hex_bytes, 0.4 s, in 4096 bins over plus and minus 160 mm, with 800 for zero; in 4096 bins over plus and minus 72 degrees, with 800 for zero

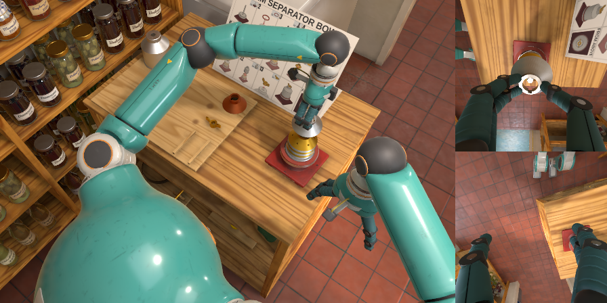R 236 739 296, 0 100 0, -64 0 77, 126, tips 0 -75 146, 12 74 147, -12 74 147. L 216 795 594, 0 100 0, 62 0 78, 28, tips 0 23 145, 12 -23 146, -12 -21 146. Base. Camera 1814, 0 85 52, 100 0 0

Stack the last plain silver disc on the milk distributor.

80080080080080080000080080080080080080080080080080F8029A185D7B4809E60800800800800800800800800800800800800
